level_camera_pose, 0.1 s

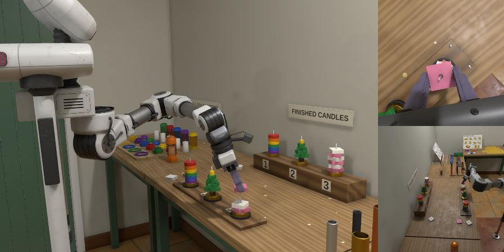R 145 370 1061, 37 93 -1, -4 0 -100, 39. Base. Camera 483, -1 17 99, 100 3 0
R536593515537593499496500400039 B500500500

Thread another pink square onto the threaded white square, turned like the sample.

R536599515537593499496500400033
